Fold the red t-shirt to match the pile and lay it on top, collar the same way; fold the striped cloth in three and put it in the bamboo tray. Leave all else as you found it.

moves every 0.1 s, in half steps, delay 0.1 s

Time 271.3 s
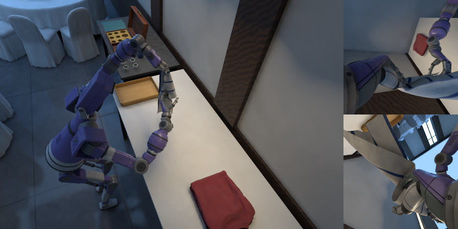C548 R516763526559457569424501565054t515512624i521581625m504581625r488581621e467813423 L500709531566571527459503591000t515460625i521448626m507449626r487453622e412725557

R501496507517498486500e469552573
R503500506514500489500e460556588
R503508503e469536559
hold
hold
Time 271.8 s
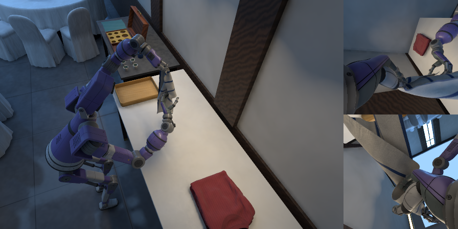C548 R517763526555447565424501565054t515512624i521581625m504581625r488581621e461823438 L500709531566571527459503591000t515460625i521448626m507449626r487453622e412725557

hold
hold
hold
hold
hold
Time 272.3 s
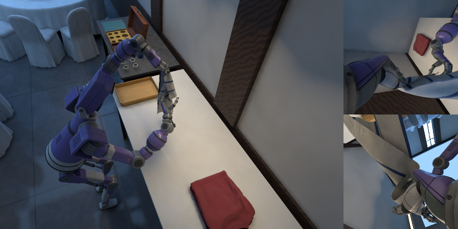C548 R517763526555447565424500565054t515512624i521581625m504581625r488581621e461823438 L500709531566571527459503591000t515460625i521448626m507449626r487453622e412725558

hold
hold
hold
hold
hold
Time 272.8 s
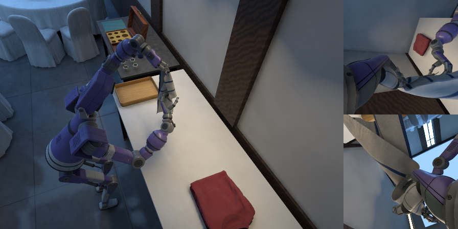C548 R517763526555447565424500565054t515512624i521581625m504581625r488581621e461823438 L500709531566571527459503591000t515460625i521448626m507449626r487453622e412725558

hold
hold
hold
R499498499499500501500t500502500i500499500m500499500r500499500
R497498497496500504500t500506500i500495500m500495500r500495500
R496496496496500504500
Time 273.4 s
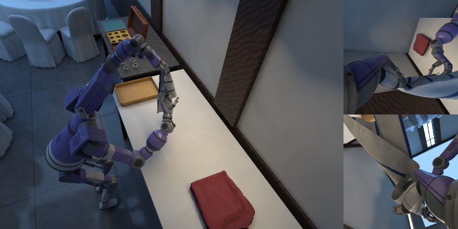C548 R517763526555448565424500565053t515513624i521581625m504581625r488581621e461823437 L500709531566571527459503591000t515460625i521448626m507449626r487453622e412725558

R496496496494500506500i500495500m500495500r500495500
R497496494494502506500t500504500i500496500m500495500r500495500
R496494496494502506500i500496500m500495500
R496496496494500506500t500504500i500496500m500495500r500496500
R496496496496500504500t500504500i500496500m500495500r500496500
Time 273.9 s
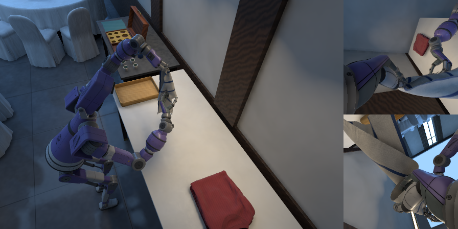C548 R516762525559455567424499565037t515520624i521573625m504572625r488573621e463821432 L500709531566571527459503591000t515460625i521448626m507449626r487453622e412725558

Rt500504500i500496500m500495500r500496500
Rt500504500i500496500m500495500r500496500
Rt500504500i500496500m500495500r500496500
Rt500504500i500496500m500495500r500496500
Rt500504500i500496500m500495500r500496500
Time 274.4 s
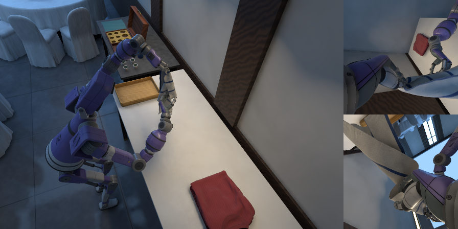C548 R515762525559456568425500566026t515525624i521567625m504565625r488567621e463821431 L500709531566571527459503591000t515460625i521448626m507449626r487453622e412725558

Rt500504500i500496500m500495500r500496500
Rt500504500i500496500m500495500r500496500
Rt500504500i500496500m500495500r500496500
Rt500504500i500496500m500495500r500496500
Rt500504500i500496500m500495500r500496500
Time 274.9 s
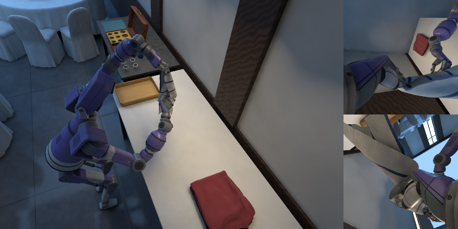C548 R515762525559456568425499566013t515531624i521561625m504557625r488561621e463821431 L500709531566571527459503591000t515460625i521448626m507449626r487453622e412725557

Rt500505500i500496500m500495500r500496500
Rt500505500i500496500m500495500r500496500
Rt500505500i500495500m500495500r500496500
Rt500505500i500495500m500495500r500496500
Rt500505500i500495500m500496500r500496500
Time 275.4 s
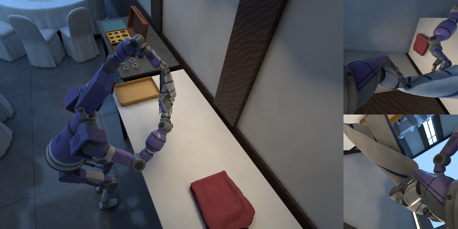C548 R515762525559456568425499566000t515538625i521554625m504550626r488554621e463821431 L500709531566571527459503591000t515460625i521448626m507449626r487453622e412725557

Rt500505500i500495500r500496500
Rt500507499i500494499r500496500
Rt500508499i500494498r500495500
Rt500507498i500495498m500496498
Rt502523490i498486494m501492495
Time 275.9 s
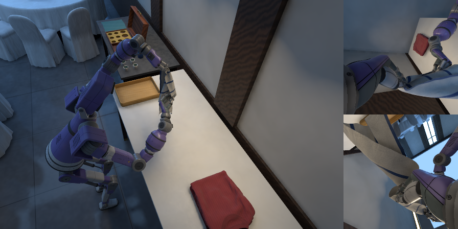C548 R515762525559456568425499566000t515539626i521552626m504549627r488549622e463821431 L500709531566571527459503591000t515460625i521448626m507449626r487453622e412725557

Rt504537481i497478490m501488493
Rt506543474i497473486m501486491
hold
Rt506541475
hold
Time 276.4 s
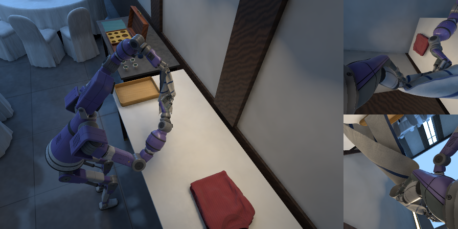C548 R515762525559456568425499566000t515543624i522551626m505548626r488547621e463821431 L500709531566571527459503591000t515460625i521448626m507449626r487453622e412725558

hold
hold
hold
hold
hold
